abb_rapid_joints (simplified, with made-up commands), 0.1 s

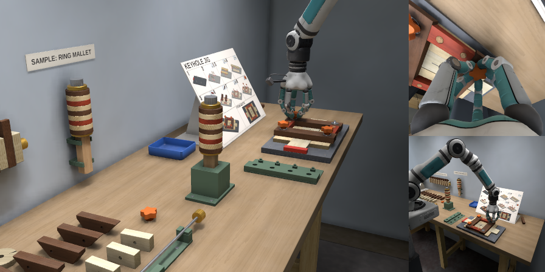R joints 34 46 96 0 38 73, 525 -308 910, 0 0 -100, -28 -96 0, 25, tips 0 -18 146, 18 -9 146, 17 13 147, -10 20 139, -16 0 145. Torso joints 777. Base. Camera 182 1108 1309, 42 -85 -32, -90 -44 -1
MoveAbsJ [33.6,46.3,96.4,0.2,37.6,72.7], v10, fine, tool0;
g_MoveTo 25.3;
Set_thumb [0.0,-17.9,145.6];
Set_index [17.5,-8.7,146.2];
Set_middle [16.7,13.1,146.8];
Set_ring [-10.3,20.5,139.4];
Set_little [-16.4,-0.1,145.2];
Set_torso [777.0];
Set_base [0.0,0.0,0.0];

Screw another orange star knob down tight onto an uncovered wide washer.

MoveAbsJ [33.7,46.3,96.0,0.1,38.0,74.7], v30, fine, tool0;
g_MoveTo 10.0;
Set_thumb [0.0,1.1,134.1];
Set_index [-6.5,6.4,128.1];
Set_middle [-10.5,-6.8,124.8];
Set_ring [-13.3,12.5,137.4];
Set_little [9.7,-9.1,129.2];
Set_base [-0.2,0.1,0.0];
